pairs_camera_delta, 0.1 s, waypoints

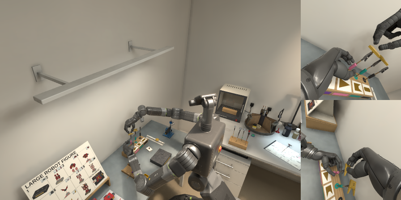R -173 270 1564, -5 88 48, -98 6 -21, 6, tips 15 36 124, 23 57 125, 7 57 125, -10 40 66, -21 39 59. L -172 376 1619, 31 -32 90, 95 16 -26, 22, tips 15 -28 124, 24 -65 125, 6 -66 125, -10 -40 66, -22 -39 59. Base. Camera 1961, 0 -87 -48

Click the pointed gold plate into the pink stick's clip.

R: position x=+1 y=+0 z=+1 rotation rx=+0.1 ry=+0.2 rz=-0.3 grip=-2 thumb thumb_x=+0 thumb_y=+2 thumb_z=+0 index index_x=+0 index_y=-1 index_z=+0 middle middle_x=+0 middle_y=-1 middle_z=-1 ring ring_x=+0 ring_y=-1 ring_z=-1 little little_x=-1 little_y=+1 little_z=-1 | L: position x=-1 y=-1 z=+0 grip=+1 thumb thumb_x=+0 thumb_y=+0 thumb_z=+1 index index_x=+0 index_y=+0 index_z=+0 middle middle_x=+0 middle_y=+0 middle_z=+0 ring ring_x=+0 ring_y=+0 ring_z=+0 little little_x=+0 little_y=+0 little_z=+0 | base forward=+0 left=+1 turn_left=+0.0
